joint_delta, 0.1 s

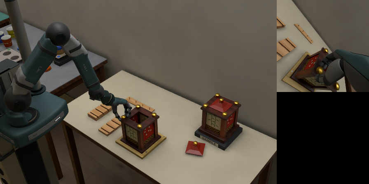R joints -61 36 131 -26 -20, 283 410 187, 22 -4 -98, 22 98 0, 29, tips 15 26 124, 24 70 125, 6 70 125. Torso joints 753. Base. Camera 1258 -616 1361, -52 62 -59, 80 60 -7

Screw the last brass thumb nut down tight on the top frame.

R488505519445365490t500505499i500497499m500497499 B500500500
